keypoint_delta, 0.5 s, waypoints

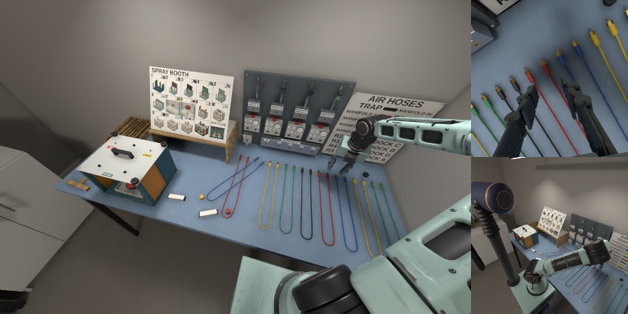R 461 617 475, 9 98 16, 86 0 -51, 41. Base. Head 15 49. Camera 729, 0 75 66, 100 0 0

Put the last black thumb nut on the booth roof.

R684540524506498510506498509 B500500500
